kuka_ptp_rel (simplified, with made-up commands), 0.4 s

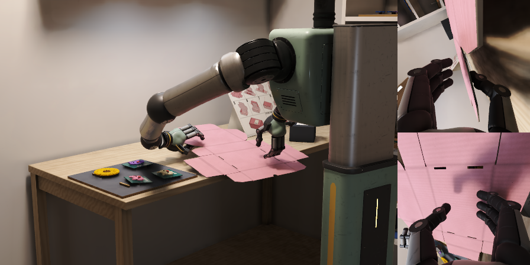R joints 103 29 -127 131 -59 -39 -2, 465 -132 53, 47 5 -88, -88 -10 -47, 51, tips 0 -35 145, 23 33 146, 0 33 146, -23 33 146. L joints 61 31 -87 55 -10 51 27, 689 48 65, 19 -96 -19, 41 25 -88, 29, tips 0 17 142, 23 -30 146, 0 -30 146, -23 -28 146. Torso joints 697. Base. Camera -1130 1235 563, 81 -54 -21, -55 -83 -1

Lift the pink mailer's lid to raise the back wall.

R: PTP_REL {A1 -8.42, A2 9.80, A3 0.84, A4 -4.45, A5 14.51, A6 -14.07, A7 -22.70}
R: GRIP(50.8)
L: PTP_REL {A1 -0.31, A2 -0.11, A3 0.19, A4 -0.28, A5 0.35, A6 0.36, A7 -0.17}
L: GRIP(12.8)
L: SET_thumb({thumb_x 0.0, thumb_y -5.9, thumb_z -0.4})
L: SET_index({index_x 0.0, index_y 6.3, index_z -0.8})
L: SET_middle({middle_x 0.0, middle_y 6.4, middle_z -0.8})
L: SET_ring({ring_x 0.0, ring_y 6.2, ring_z -0.8})
